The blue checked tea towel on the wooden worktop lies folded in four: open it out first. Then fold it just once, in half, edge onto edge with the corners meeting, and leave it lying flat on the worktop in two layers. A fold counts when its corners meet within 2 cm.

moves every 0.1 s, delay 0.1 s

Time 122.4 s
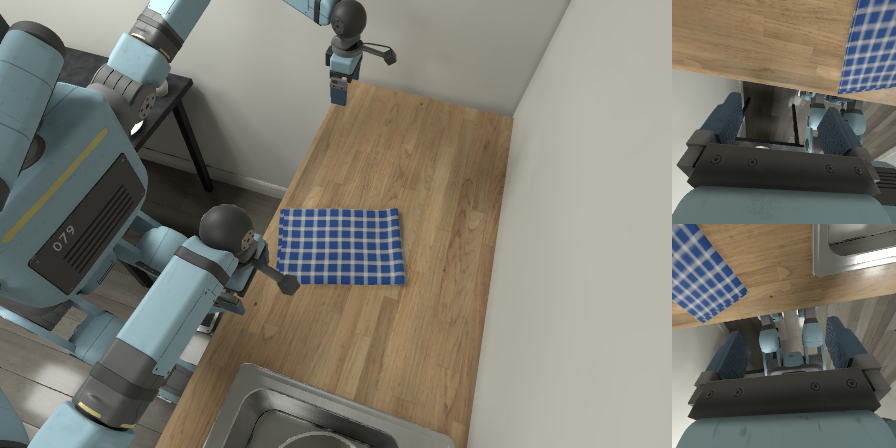C557 R463672328500600500469500405094e415640241 L507669460500600500469500405094e428615522

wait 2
L499501502500499500500
L499502505500498500500
L498503508500497500500
L496504511500496500500e493504507
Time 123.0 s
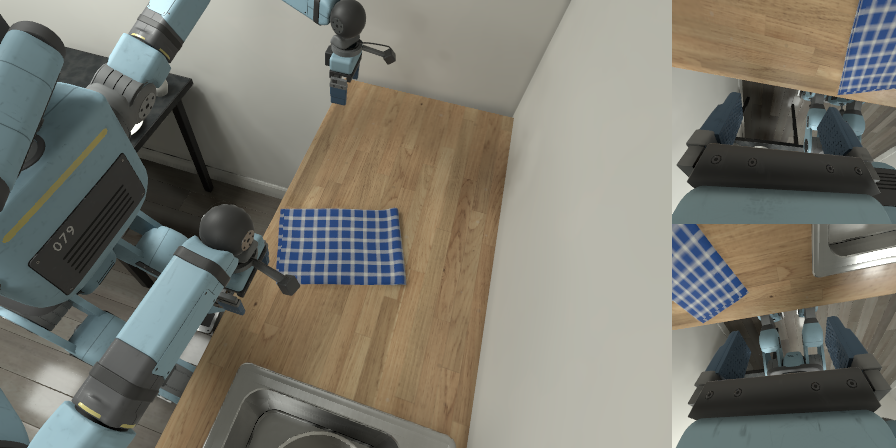C557 R463672328500600500469500405094e415640241 L506670462500600500471500404094e427616523

L495505514499495500500e491505508
L495506516499493500500e489508510
L493508517499492501500e489511511
L492511518499492501500e488513512
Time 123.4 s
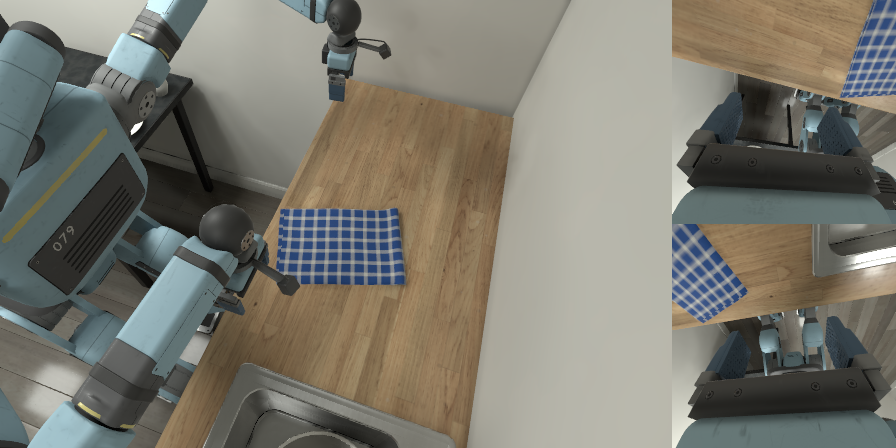C557 R463672328500600500469500405094e415640241 L504672468500600499480499402094e423619526

L491513519499492501500e488515513
L490515518499491501500e488518513
L489518516499491502500e488520513
L489521513498491502500e489524513
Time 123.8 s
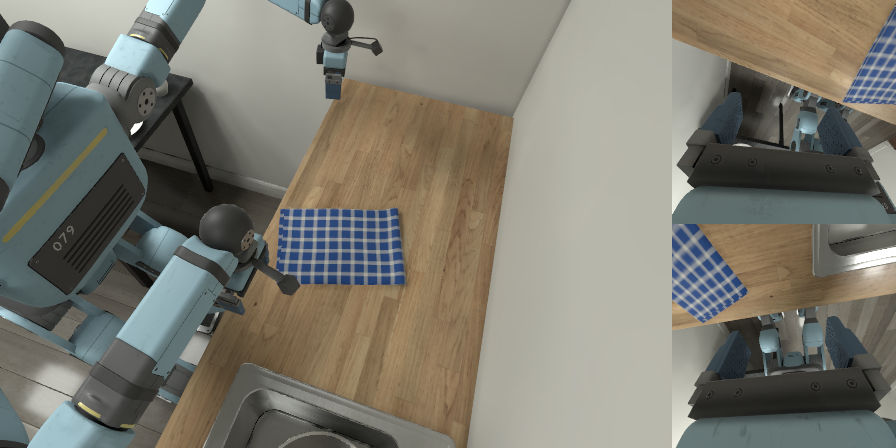C557 R463672328500600500469500405094e415640241 L500678476499600497493497400094e418626532

L489522510497491502500e490526512
L488525506497491503500e491527511
L488526501497492503500e494529509
L489527496497492503500e497531507
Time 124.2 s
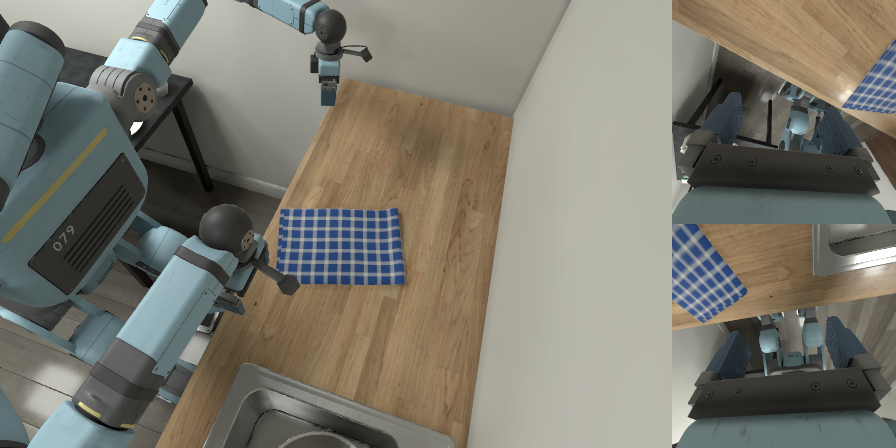C557 R463672328500600500469500405094e415640241 L494689479496600492507492401094e413637537

L490528491497493504500e501534505
L490528486497495504500e505536502
L491527480498496503500e508536500
L491525474498496503500e510535497
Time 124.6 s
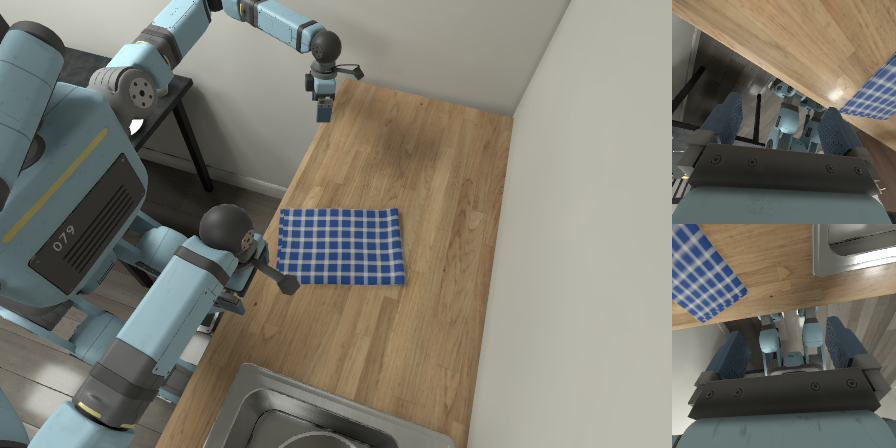C557 R463672328500600500469500405094e415640241 L490701474492599486517488402094e413652540

Re500500500 L492523470498497503500e513533495
L493520466498499503500e516531493
L493517462e520528489
L493515461499501502500e522524487
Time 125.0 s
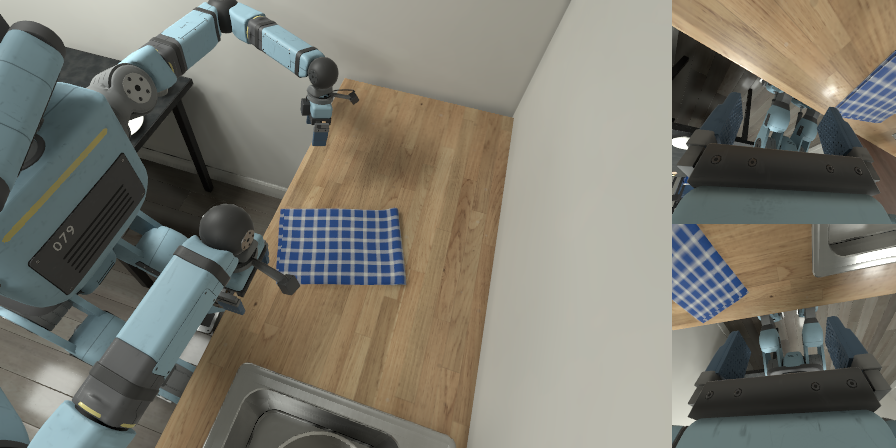C557 R463672328500600500469500405094e415640241 L487710460488598483521486403094e419667537

L492511460500501501500e524519485
L492508459501502500500e525516484
L492506459501503499500e525514483
L492504461501503499500e526510481
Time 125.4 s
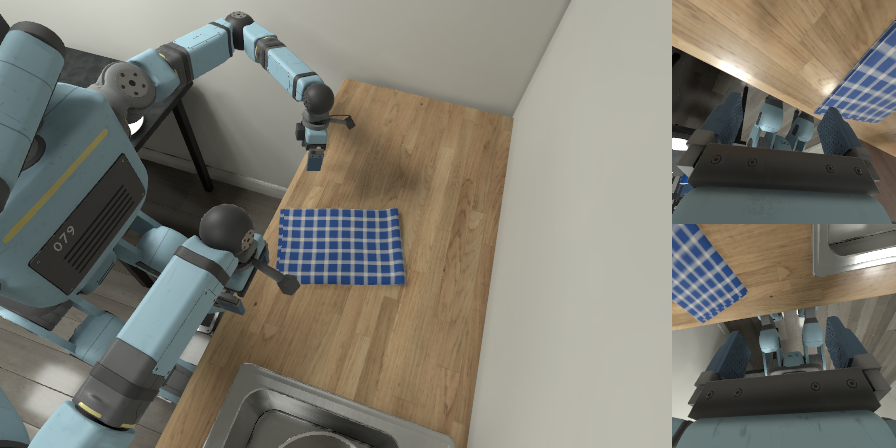C557 R463672328500600500469500405094e415640241 L484715442487598485518487403094e429676531

L492502463502503499500e526506481
L492500466503504498500e525503481
L491499468503504497500e524500480
L491498470503503497500e523497481
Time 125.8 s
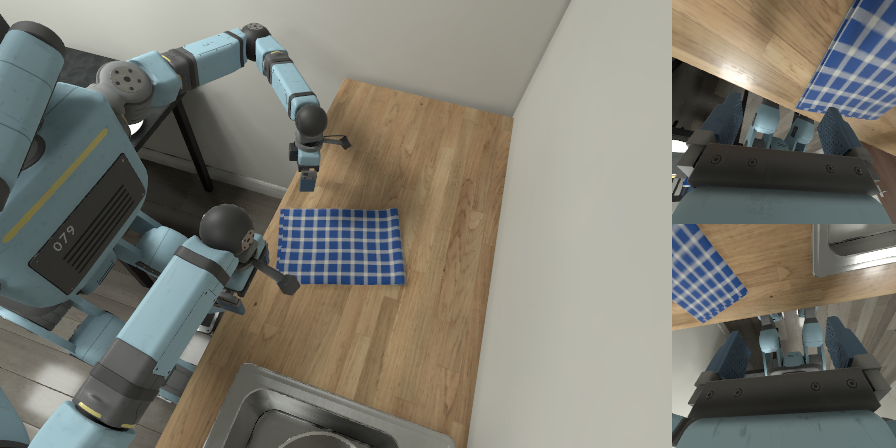C557 R463672328500600500469500405094e415640241 L481716426489599489513490401094e441679523

L492497474503503496500e521495482
L493497478503503496500e519494482
L493497481503503497500e517494483
L494497483503502497500e515493486
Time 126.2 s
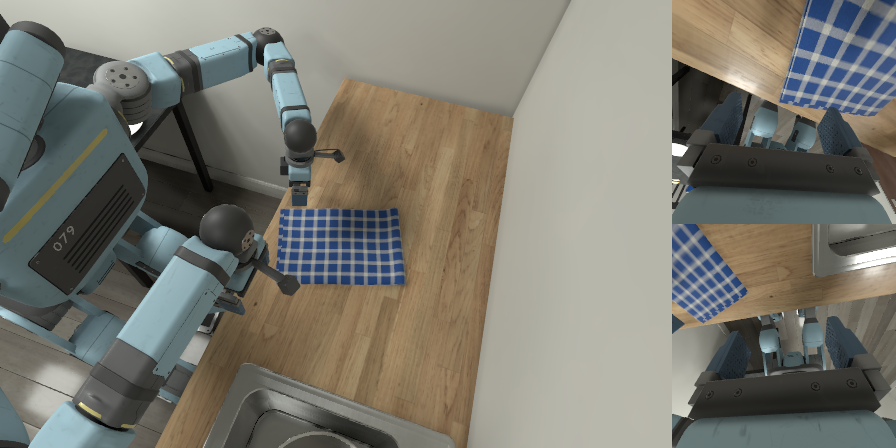C557 R463672328500600500469500405094e415640241 L478715415494600495508495400094e451677515

L495497486502502497500e513491486
L495498489502502497500e510493489
L496498491502501497500e508495492
L497498493501501498500e506495494
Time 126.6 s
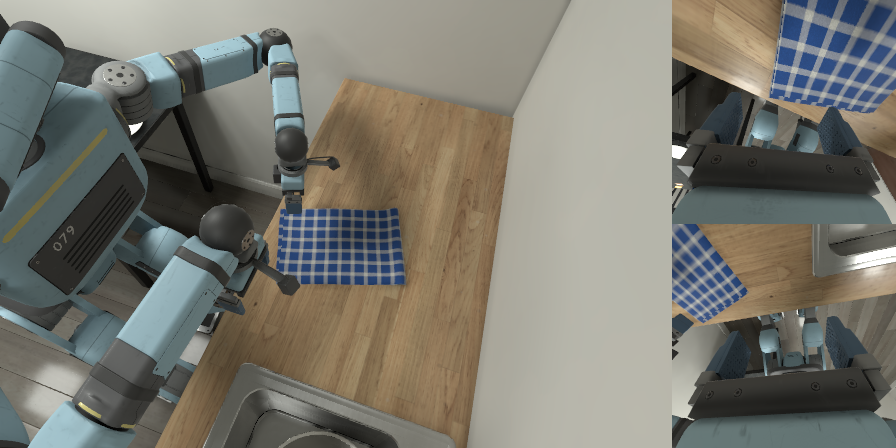C557 R463672328500600500469500405094e415640241 L475714409498600499505499400094e457674509

L498499495501501499500e505496494
hold
hold
hold
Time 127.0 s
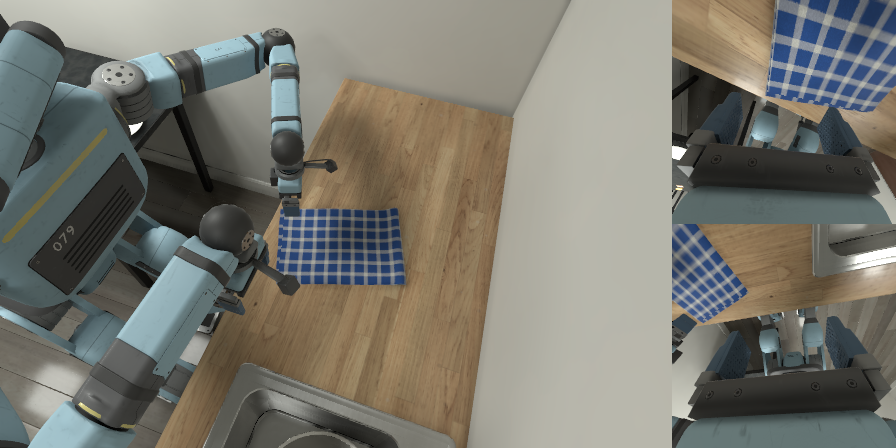C557 R463672328500600500469500405094e415640241 L475713408500600500504500400094e459672506

L500510500500500500481
L500521500500500500460
L500527500500500500460
L501527500500500500460
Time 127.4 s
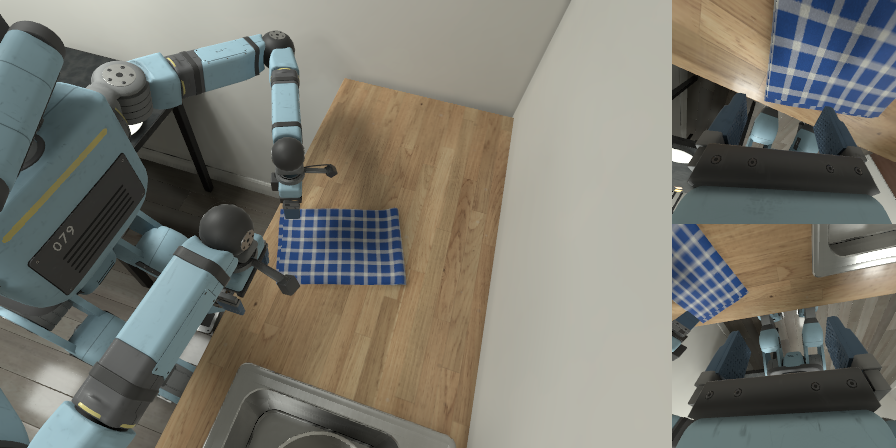C557 R463672328500600500469500405094e415640241 L475719408500600500504500400073e459674506

L500523500500500500478
L500516500
L500508500
hold
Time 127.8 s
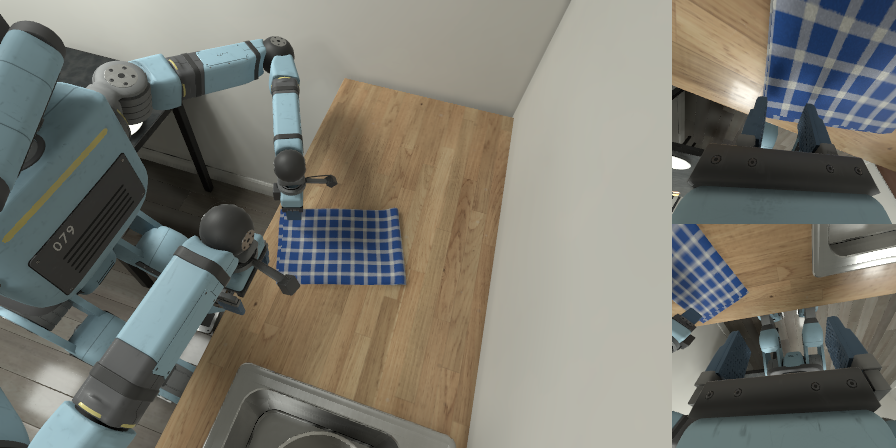C557 R463672328500600500469500405094e415640241 L475728408500600500504500400041e458678506

hold
L501509499
L502517498
L502518498
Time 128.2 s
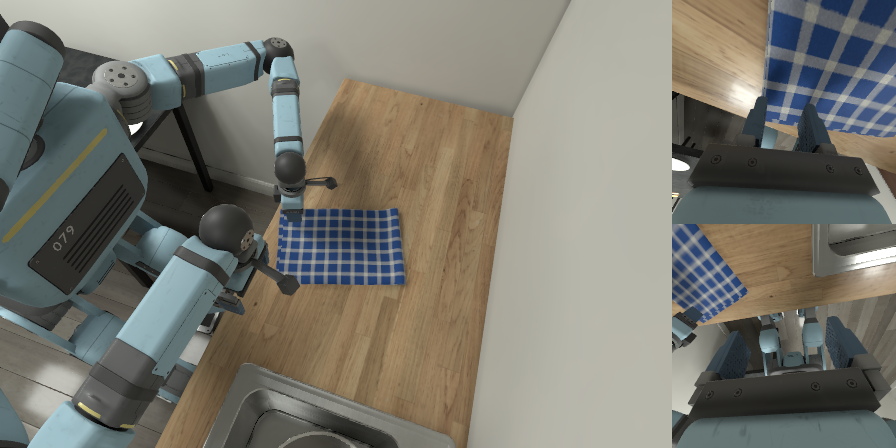C557 R462672328500600500469500405094e415640241 L475731407500600500504500400041e458679506

L501514499
L500511499
L500510499
hold
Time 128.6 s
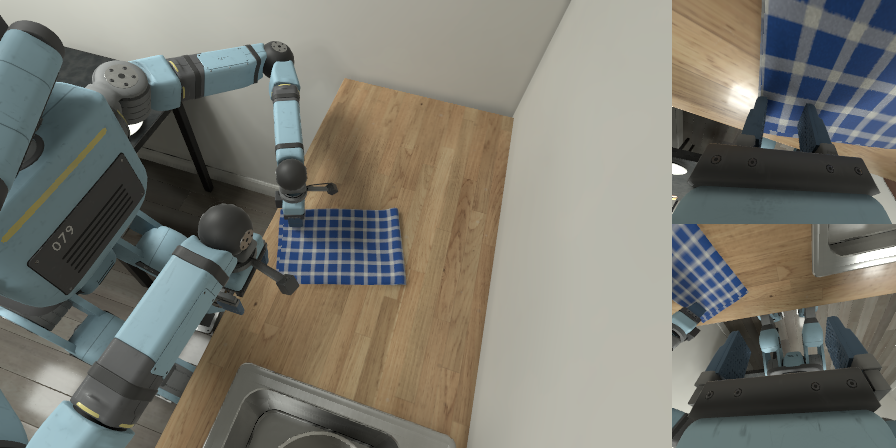C557 R462672328500600500469500405094e415640241 L476735407500600500504500400041e458681505

L500510500
hold
L500511499499500500500
hold
hold
